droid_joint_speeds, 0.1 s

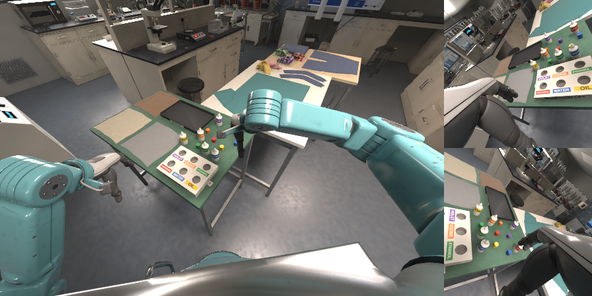R joints 72 35 -71 123 40 -98 76, 459 -111 1052, 0 0 -100, 100 0 0, 96, tips 15 -12 123, 21 106 124, 4 106 125. L joints 12 26 -3 144 22 -110 24, 378 254 1020, 0 0 -100, -100 0 0, 96, tips 15 12 123, 21 -106 124, 4 -106 125. Torso joints 375. Base. Head -8 50. Camera 122 -11 1427, 64 -9 -77, -14 -99 0

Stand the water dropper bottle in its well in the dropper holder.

[0.00, -0.01, 0.00, 0.01, 0.00, -0.01, 0.01, 0.00, 0.000, 0.000, 0.000, 0.000, 0.000, 0.000, 0.000, 0.000, 0.000, -0.01, 0.00, 0.01, 0.01, 0.01, 0.00, 0.00, 0.00, 0.000, 0.000, 0.000, 0.000, 0.000, 0.000, 0.000, 0.000, 0.000, 0.000, 0.072, -0.251, 0.64, 0.00, 0.00]
